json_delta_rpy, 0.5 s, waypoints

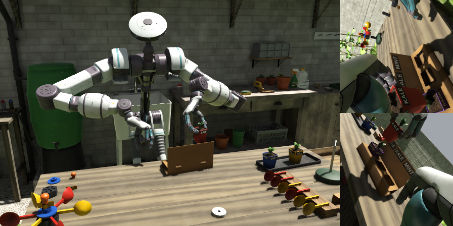R 565 -125 916, 38 -5 -92, 74 62 27, 38, tips 21 18 153, 22 98 154, 8 54 93. L 675 148 1025, 51 31 -81, -39 91 10, 50, tips 21 -21 153, 30 -92 155, 6 -92 155. Base. Camera 1944 -346 1502, -93 25 -28, 26 97 -1

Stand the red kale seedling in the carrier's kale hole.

{"right": {"position": {"x": -0.4, "y": 0.0, "z": 0.0}, "rotation": {"roll": -0.2, "pitch": 0.3, "yaw": 0.0}, "grip": 0.31, "thumb": {"thumb_x": 0.2, "thumb_y": 0.7, "thumb_z": 0.2}, "index": {"index_x": 0.0, "index_y": -0.3, "index_z": 0.0}, "middle": {"middle_x": 0.8, "middle_y": 0.0, "middle_z": -0.1}}, "left": {"position": {"x": 13.8, "y": -68.2, "z": -27.9}, "rotation": {"roll": -0.3, "pitch": 0.1, "yaw": -17.9}, "grip": 0.30, "thumb": {"thumb_x": 0.2, "thumb_y": -10.0, "thumb_z": -1.1}, "index": {"index_x": -1.0, "index_y": 6.3, "index_z": -1.0}, "middle": {"middle_x": 0.1, "middle_y": 3.9, "middle_z": -0.3}}, "base": {"forward": 0.1, "left": 0.1, "turn_left": 0.0}}
